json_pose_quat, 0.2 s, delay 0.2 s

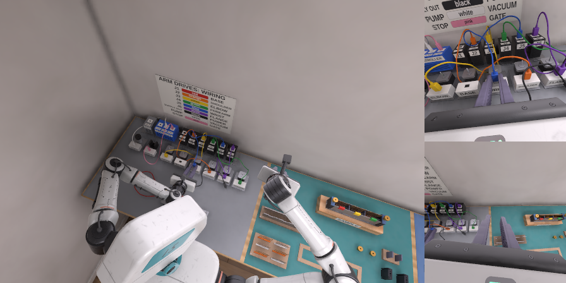R 492 -273 436, 62 -11 -78, -17 -98 0, 27. L 542 125 63, 88 0 -47, 0 -100 0, 17. Base. Camera 54 -135 1274, 48 16 -86, 35 -93 3
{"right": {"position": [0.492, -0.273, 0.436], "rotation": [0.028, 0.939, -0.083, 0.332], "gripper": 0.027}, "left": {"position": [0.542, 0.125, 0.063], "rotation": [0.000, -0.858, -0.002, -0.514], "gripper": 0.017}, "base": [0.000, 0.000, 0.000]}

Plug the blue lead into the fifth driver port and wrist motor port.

{"right": {"position": [0.493, -0.273, 0.435]}, "left": {"position": [0.542, 0.125, 0.051], "rotation": [0.001, -0.859, -0.002, -0.512], "gripper": 0.000}}
